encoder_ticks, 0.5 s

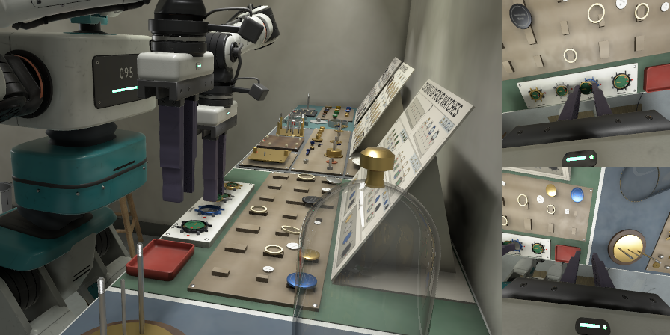R joints 126 60 -105 103 -69 102 -142, 419 -317 143, 0 0 -100, 8 -100 0, 29. L joints 112 6 -99 100 111 -80 94, 356 -41 44, 0 1 -100, 6 -100 -1, 29. Torso joints 268. Base. Camera 675 -837 332, -29 92 -27, 95 31 4
3486,2730,848,3215,1265,3210,429,29,3323,2116,917,3185,3308,1135,3115,29,268,0,0,2048

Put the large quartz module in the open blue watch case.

3485,2731,848,3215,1265,3209,429,29,3316,2096,911,3179,3299,1152,3139,18,269,0,0,2048
